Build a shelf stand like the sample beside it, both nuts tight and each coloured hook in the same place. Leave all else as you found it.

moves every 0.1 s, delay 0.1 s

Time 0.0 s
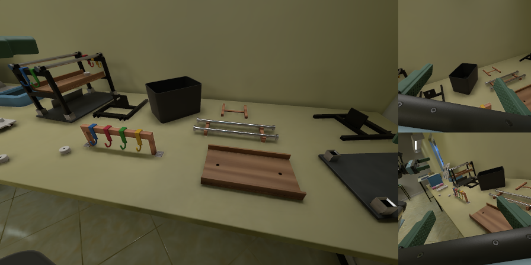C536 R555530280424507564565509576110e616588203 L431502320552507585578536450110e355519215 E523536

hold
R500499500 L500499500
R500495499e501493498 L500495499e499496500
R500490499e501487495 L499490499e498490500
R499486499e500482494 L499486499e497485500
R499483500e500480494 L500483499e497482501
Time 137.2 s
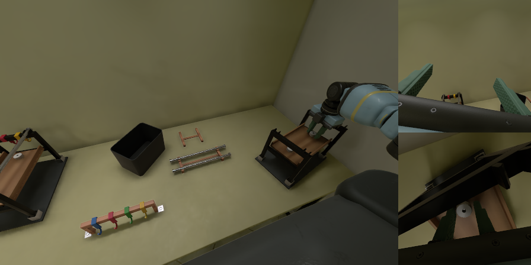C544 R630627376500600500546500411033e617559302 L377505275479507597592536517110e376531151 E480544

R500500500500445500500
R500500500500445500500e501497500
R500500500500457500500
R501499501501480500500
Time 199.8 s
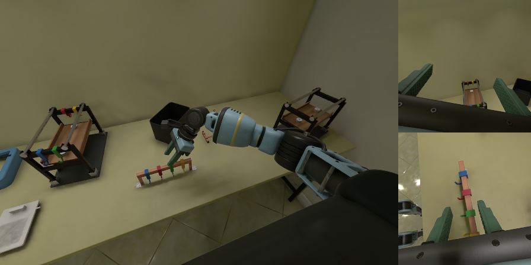C544 R466629344445581480466500594046e563583316 L377505275479507597592536517110e376531151 E480544

R488504499
R495502499
R498501499
hold
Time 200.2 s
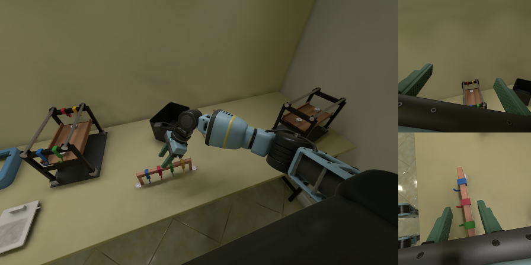C544 R463631343445581480466500594046e560583316 L377505275479507597592536517110e376531151 E480544

hold
R499503500
R497507499
R494513498
R493517498e492503498
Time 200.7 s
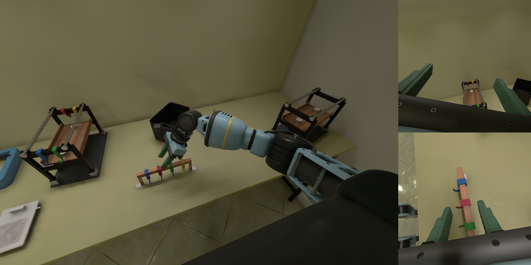C544 R462633343445581480466500594046e558585315 L377505275479507597592536517110e376531151 E480544

R492518498500501500500
R492517498
R493516497
R494513498
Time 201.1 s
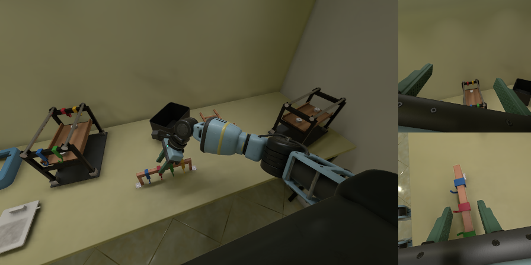C544 R459640342445581481467500594046e555586314 L377505275479507597592536517110e376531151 E480544

R496509499
R497505499
hold
hold
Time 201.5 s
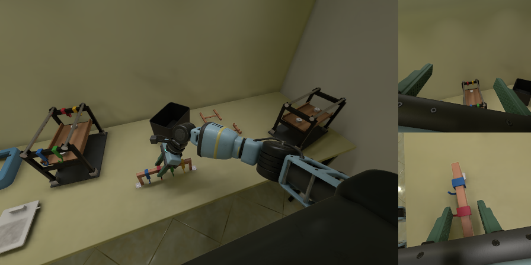C544 R457644341445581481467500594046e552588313 L377505275479507597592536517110e376531151 E480544

R500500500500500500460
R500500500500500500460
R500500500500500500464
hold
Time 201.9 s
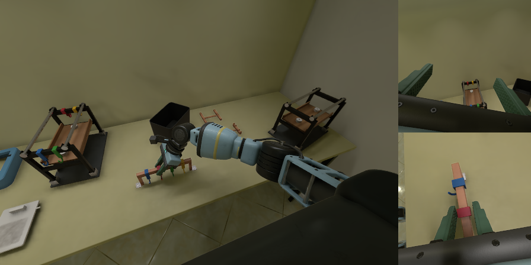C544 R457644341445581481467500594021e552588313 L377505275479507597592536517110e376531151 E480544

hold
hold
R501498500
R501496500
R500493500
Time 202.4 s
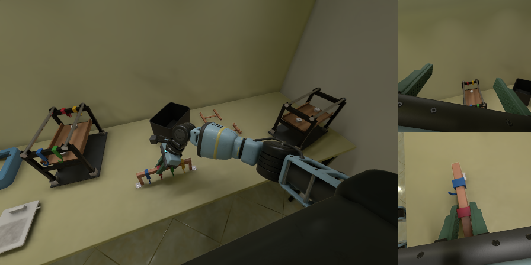C544 R457644341445581481467500594020e552588313 L377505275479507597592536517110e376531151 E480544

R501489499
R505485498
R509482497500502499500
R518481500500504499500
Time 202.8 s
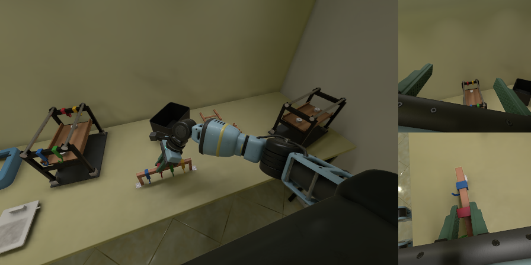C544 R458638341445581481468500595020e555587314 L377505275479507597592536517110e376531151 E480544

R527481503499506500500
R537484508499508500500e541493502
R545486512500510499500e546491500
R549487516500512500500e548491496
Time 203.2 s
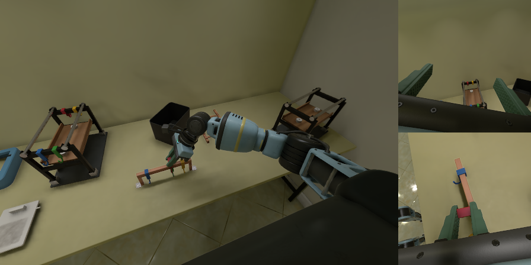C544 R474629344444582489480500598020e574583315 L377505275479507598592536517110e376531151 E480544

R552488518500513500500
R554488519500513500500
R553488519500512500500
R553489519499512500500
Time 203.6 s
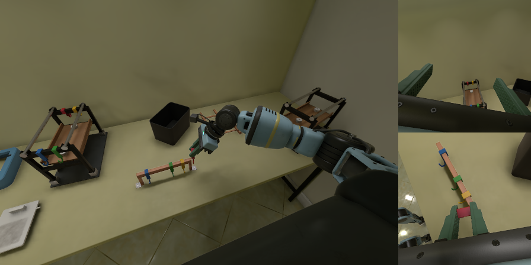C544 R495625351442582499498500600020e590580312 L377505275479507598592536517110e376531151 E480544

R552489519500513500500
R552489518500513500500e537483484
R551488518500512500500e534481484
R551488519500512500500e530482483
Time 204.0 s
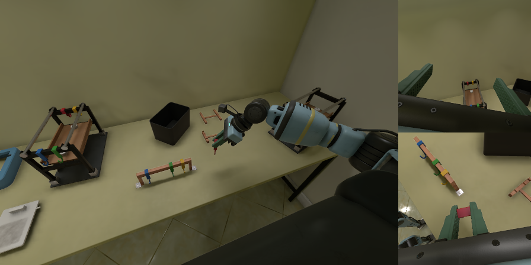C544 R521619360443581511519500598020e611572303 L377505275479507598592536517110e376531151 E480544

R550489518500512500500e527484483
R551489518500513500500
R551490517500512500500
R551488519500512500500
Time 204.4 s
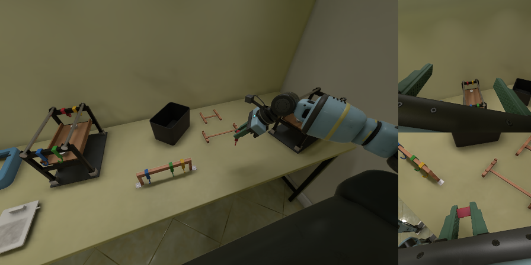C544 R541614366446581521535500594020e619566297 L377505275479507597592536517110e376531151 E480544

R551489518500512500500
R551489518500512500500
R550490518500512500500
R549490517500512499500
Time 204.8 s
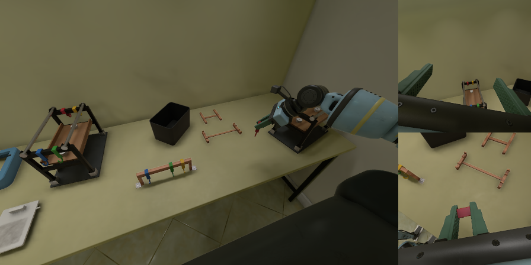C544 R564609374450581530552500585020e627560290 L377505275479507597592536517110e376531151 E480544

R549490516500512499500
R549489517500512499500
R549489517500512499500
R547489516500512500500
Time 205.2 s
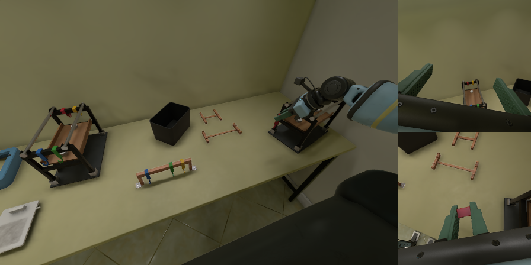C544 R586604381458582539567499575020e631556286 L377505275479507597592536517110e376531151 E480544

R547490516500511500500
R546492516501510500500
R543494515501510500500
R536499512500509500500e498498503
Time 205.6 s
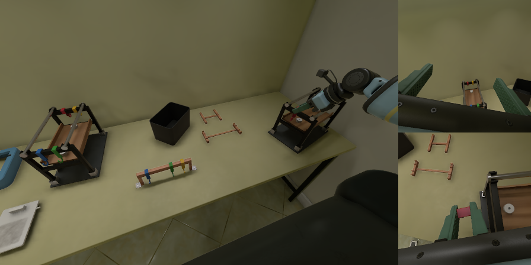C544 R609600388465581546579499561020e631554286 L377505275479507597592536517110e376531151 E480544

R527504509500507500500
R519507507501505499500
R512509504501503500500
R506509502
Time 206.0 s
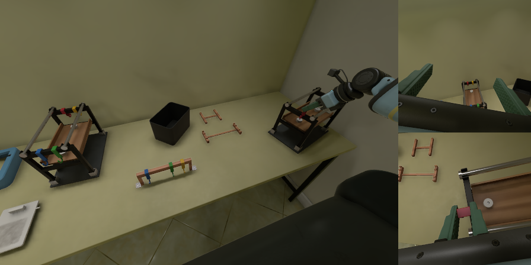C544 R618602391469581549584499555020e630554287 L377505275479507597592536517110e376531151 E480544

R501507501
R499504500
hold
hold
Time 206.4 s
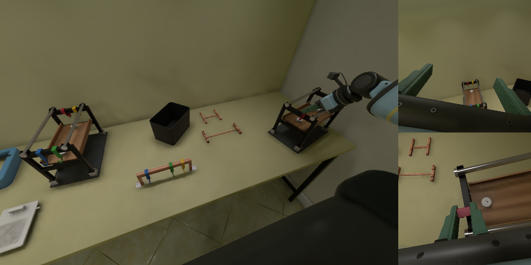C544 R618604391469581550584499554020e630555287 L377505275479507597592536517110e376531151 E480544

hold
R501501501
R502503501
R502504502
R503504502500501500500
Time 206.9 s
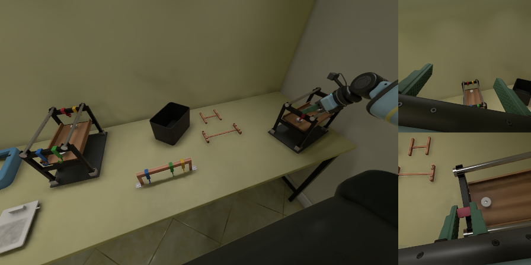C544 R619605392468581550584499555020e630556288 L377505275479507597592536517110e376531151 E480544

R502504501
R502505500
R501506500
R500506501
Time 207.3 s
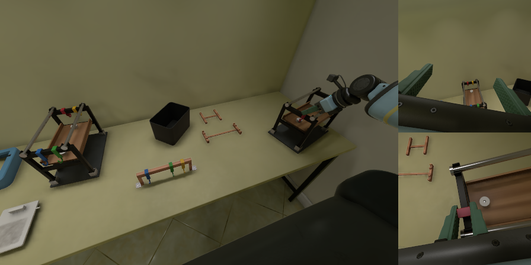C544 R620607392469581550584499554020e629556288 L377505275479507597592536517110e376531151 E480544

R500505501
R501505500
R501506500
R501506500
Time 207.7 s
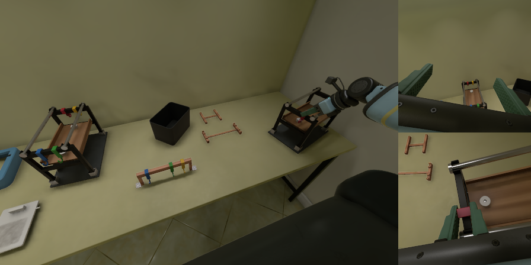C544 R620609392469581550584499554020e629557289 L377505275479507597592536517110e376531151 E480544

R500506500
R500506501
R500506501
R501506500
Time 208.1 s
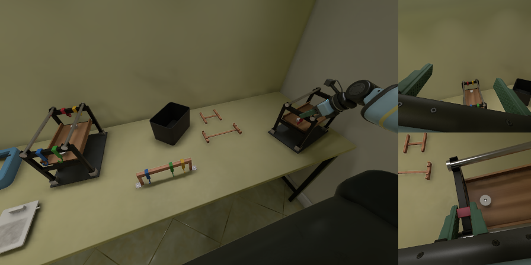C544 R620612392469581550584499554020e629558289 L377505275479507597592536517110e376531151 E480544

R501506500
R501506500
R501507500
R501510500
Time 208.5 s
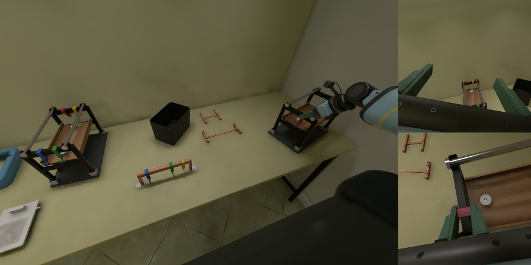C544 R620613392469580551584499554020e629559289 L377505275479507597592536517110e376531151 E480544

R501512500
R501514500
R501517500
R501519500
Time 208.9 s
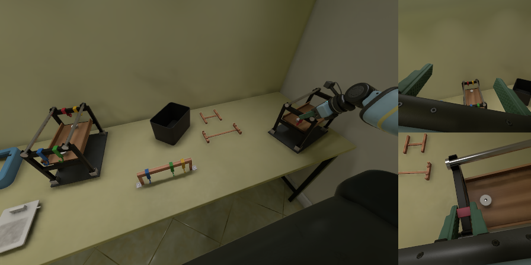C544 R620613393468580551584499554020e629559290 L377505275479507597592536517110e376531152 E480544

R501520500
R501522500
R501524500
R501526500
R501527500
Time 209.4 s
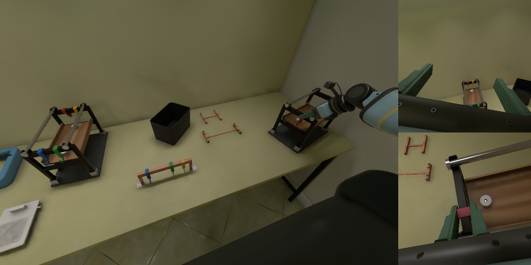C544 R620613393468579552584499554020e629559290 L377506275479507597592536517110e376531152 E480544

R502504502498500499500 L503500505
hold
R501504502
hold
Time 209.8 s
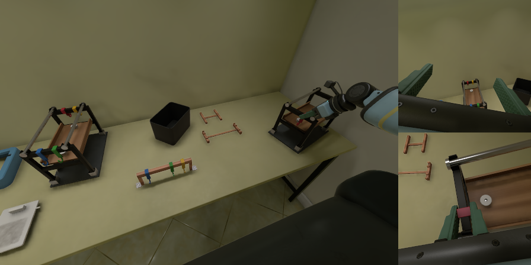C544 R620613392468580551584500554020e629559289 L377505275479507597592536517110e376531151 E480544

hold
hold
R501502500498500499522 L501500501
R501500500 L501500501
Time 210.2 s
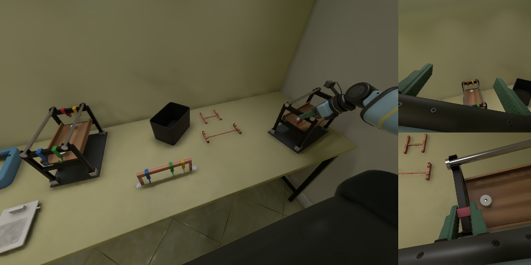C544 R620613392468580551584499554020e629559289 L377505275479507597592536517110e376531151 E480544

R501498499
R501495498
R503491496
R503487494
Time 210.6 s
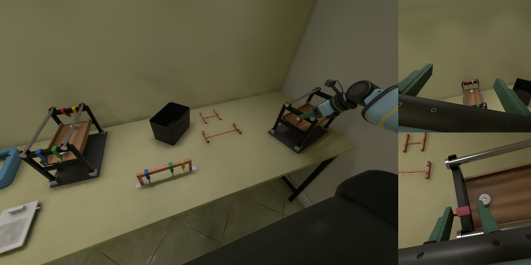C544 R620611392469581550584499554042e629558288 L377505275479507597592536517110e376531151 E480544

R502482492500499500500
R500479490500498500500
R492480489500496500500
R482485488499494500500
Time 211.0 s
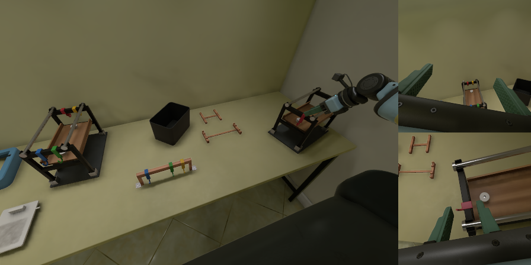C544 R621603388468581549583499555042e632554285 L377505275479507597592536517110e376531151 E480544

R470493488499491500500
R460501488499489500504
R452508486499487500500
R447512485500485500500
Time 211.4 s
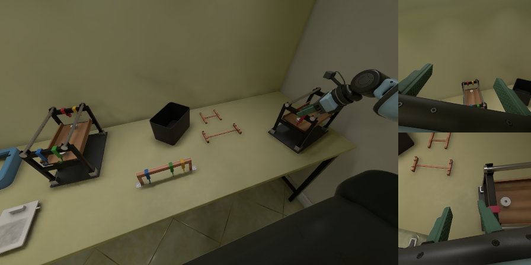C544 R603601382460582542572500569046e633552282 L377505275479507597592536517110e376531151 E480544

R445514485500484500500
R446514486499485501500
R446514486499485501500
R447514486500485500500e489511514
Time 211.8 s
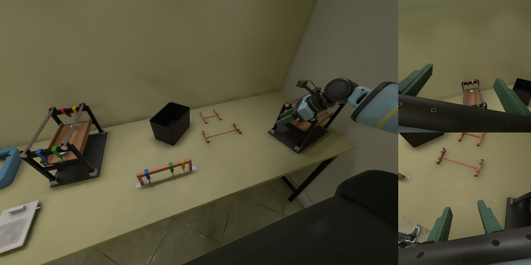C544 R582607376452581533557500582046e632555285 L377505275479507597592536517110e376531151 E480544

R446514485500485500500
R447512486500485501500
R448514485499485501500
R448513486500485500500
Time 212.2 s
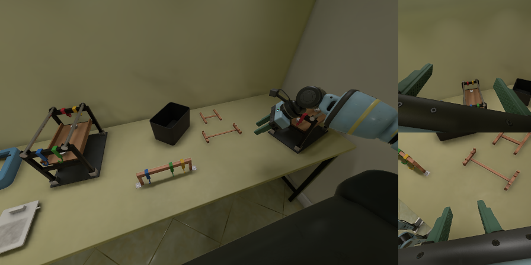C544 R555614370445581519534501594046e624563293 L377505275479507597592536517110e376531151 E480544

R448513486500485500500
R449512486500485500500
R450513486500485500500
R451513486500486500500e471514519
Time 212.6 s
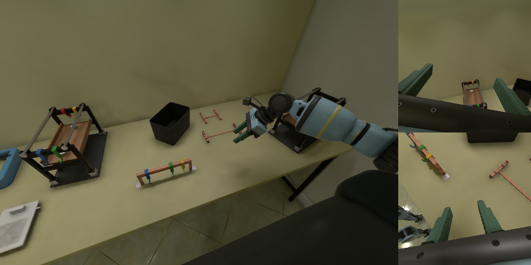C544 R535619364442581507514501599046e616570299 L377505275479507597592536517110e376531151 E480544

R451513486499487499500e469512519
R452511487500487499500e466512518
R454511487500486500500
R455511488500486500500
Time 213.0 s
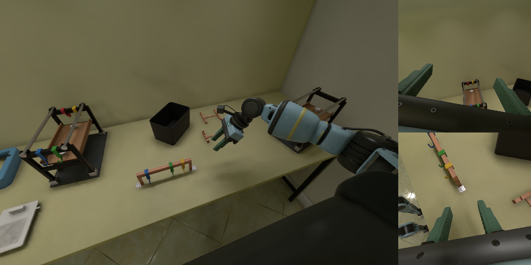C544 R511625358443582493490501599046e598577309 L377505275479507597592536517110e376531151 E480544

R456512487500487500500
R459510489500489501500
R466509491500491500500
R473507492500492500500
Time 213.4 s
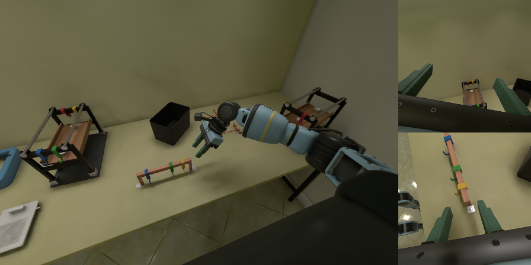C544 R494629353445582484474502597046e586581313 L377505275479507597592536517110e376531151 E480544

R482504495500495501500
R489502497500497501500
R495501499
hold
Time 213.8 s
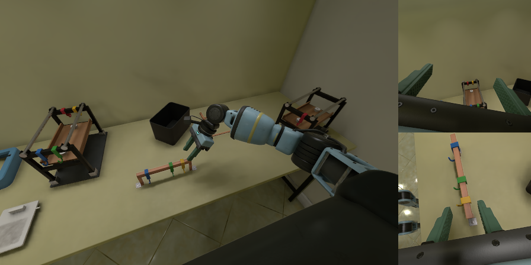C544 R487631351445581479467502594046e577582314 L377505275479507597592536517110e376531151 E480544

R500500500
hold
R500501500
R498503500
R496507499
R494512498
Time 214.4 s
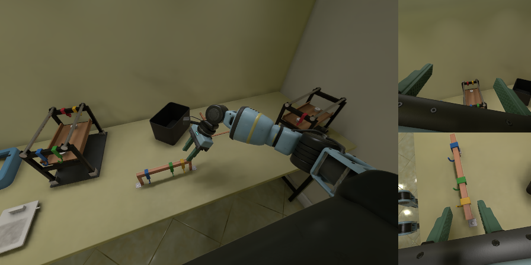C544 R486632351445581480467502594046e576583314 L377505275479507597592536517110e376531151 E480544

R491516497
R491518497501500500500e492505499
R491518497e492505498
R493515497e492505498
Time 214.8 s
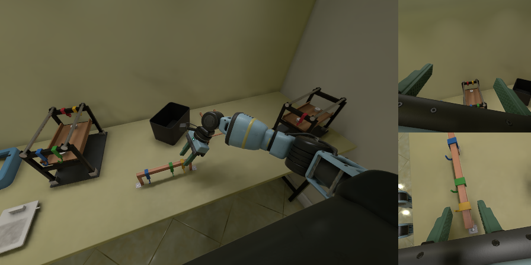C544 R483639350445581480467501594046e573585314 L377505275479507597592536517110e376531151 E480544

R494512497
R496508498
R498506500500500501500
R499503500
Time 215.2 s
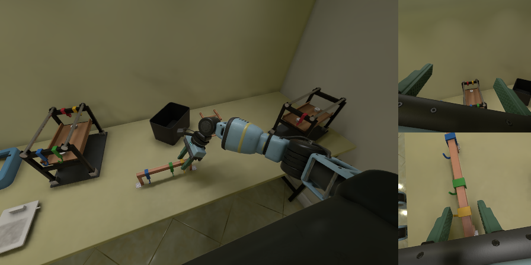C544 R480644349445581480467501594046e570587313 L377505275479507597592536517110e376531151 E480544

hold
hold
R500500500500500500460
R500500500500500500460
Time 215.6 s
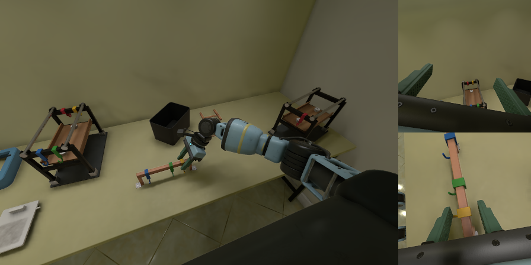C544 R480644349445581480467500594041e570588313 L377505275479507597592536517110e376531151 E480544

R500500500500500500460
hold
hold
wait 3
R500498500
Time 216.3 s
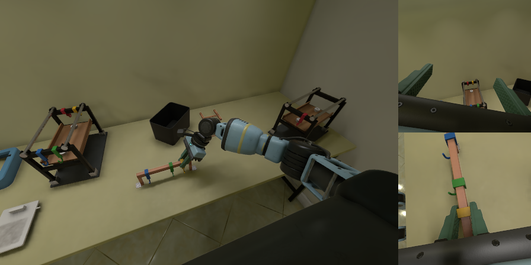C544 R480644349445581480467500594020e570588313 L377505275479507597592536517110e376531151 E480544

R501496500
R501492500
R501489499
R504483497
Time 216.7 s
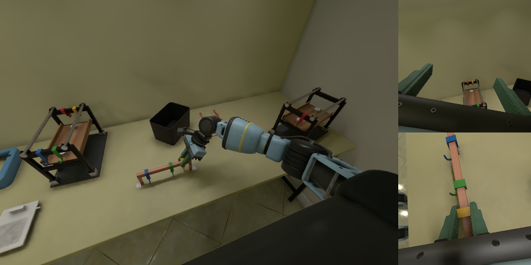C544 R480642349445581480467500594020e571587313 L377505275479507597592536517110e376531151 E480544

R508477497500501499500
R515470500500504499500
R521464503500506500500
R528463508500508500500
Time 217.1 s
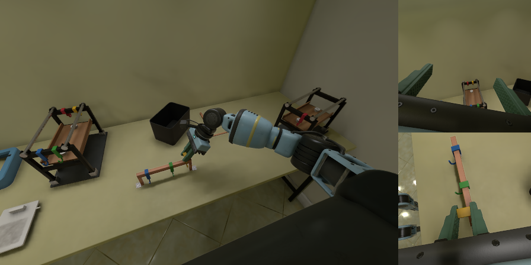C544 R485630349444581483471500596020e577584314 L377505275479507598592536517110e376531151 E480544

R533460512499509500500e533479500
R537458516499511500500
R539459517500512500500
R540463518500512500500
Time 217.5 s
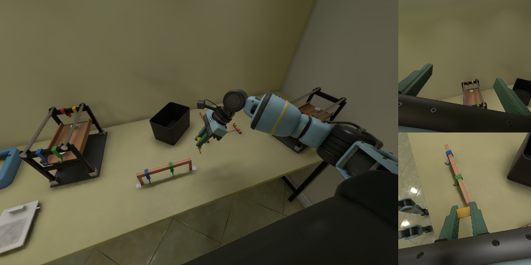C544 R500612354442581492486501599020e591575313 L377505275479507597592536517110e376531151 E480544

R542470520500512500500
R544477521500513500500
R547483522500514500500
R549491523500515500500e527487485
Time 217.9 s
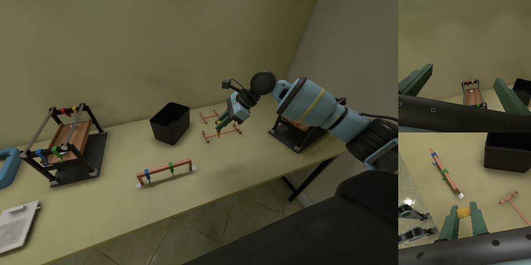C544 R522599364442581505509500600020e607567308 L377505275479507597592536517110e376531151 E480544

R551496524500516500500e526487484
R552499524500515500500
R553501524500515500500
R552500524500516500500
